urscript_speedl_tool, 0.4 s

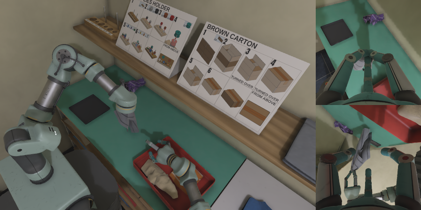R 30 889 577, -55 41 73, -79 0 -61, 69, tips 0 -42 146, 37 21 147, -37 21 147. L -114 734 752, -10 65 75, 70 -49 52, 0, tips 0 6 147, 5 -3 148, -8 -7 148. Base. Camera 1043, 4 71 70, 100 -6 0

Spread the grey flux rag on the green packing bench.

speedl(in_tool([0.000, 0.000, 0.000, 0.00, 0.00, 0.00]), a=5) # right
rq_move(131) # right
set_thumb([0.000, 0.000, 0.000]) # right
set_index([0.000, 0.000, 0.000]) # right
set_middle([0.000, 0.000, 0.000]) # right
speedl(in_tool([0.017, 0.007, 0.026, -0.31, 0.21, 0.23]), a=5) # left
rq_move(180) # left
set_thumb([0.000, 0.000, 0.000]) # left
set_index([0.000, 0.000, 0.000]) # left
set_middle([0.000, 0.000, 0.000]) # left
set_base([0.000, 0.000, 0.000])
